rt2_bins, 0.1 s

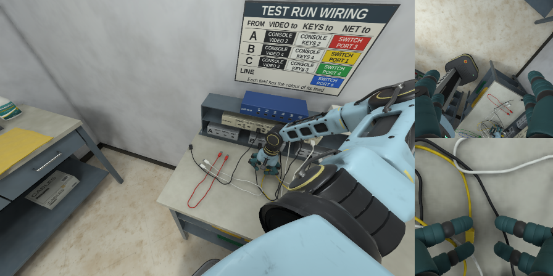R 272 -499 34, -1 3 -100, 94 34 0, 23, tips 19 -19 109, 19 20 109, -19 20 109, -19 -20 109. L 500 277 574, 0 0 -100, 91 -43 0, 112, tips 19 66 131, 19 -66 131, -19 -66 131, -19 66 131. Base. Head -38 45. Camera 116 -52 647, 56 -44 -71, -62 -79 0

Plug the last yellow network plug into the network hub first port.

0 128 128 128 128 128 128 204 128 128 128 128 128 128 128 128 128 128 128 128 128 128 128 128 128 128 0 128 128 128 128 128 128 128 128 128 128 128 128 128 128 128 128 128
